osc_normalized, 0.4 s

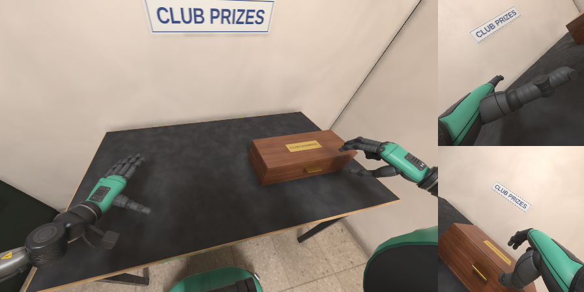R 343 -477 182, 63 23 -74, 70 26 67, 60, tips 15 9 125, 24 84 126, 6 85 126, -10 40 66, -21 39 60. L 438 200 64, 48 -19 -85, -79 31 -52, 96, tips 123 -8 35, 27 -143 96, 5 -153 102, -18 -145 97, -40 -123 85. Base. Camera 139 -17 518, 69 -16 -70, -19 -98 2

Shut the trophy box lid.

done
